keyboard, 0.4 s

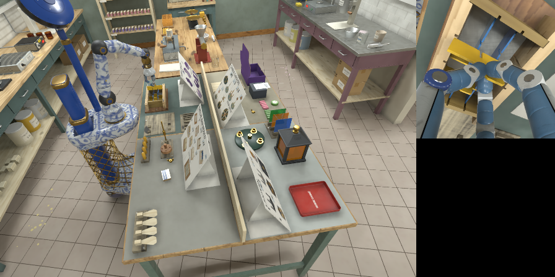R -496 964 1636, 0 100 1, 99 0 14, 0, tips 0 -7 146, 7 4 147, -7 3 147. Base. Camera 1095, -4 70 72, 100 6 0

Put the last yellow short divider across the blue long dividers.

> a4 f5 w3 q1 l5
